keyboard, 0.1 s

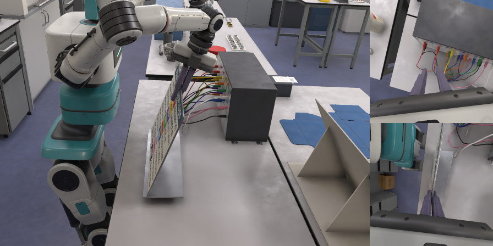R -2 467 1008, -33 94 -1, 94 33 4, 4. L 88 451 1518, 12 99 6, 45 0 -89, 30. Base. Camera 1593, 3 48 87, 100 -5 0

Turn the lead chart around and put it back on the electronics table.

R> f7 x4
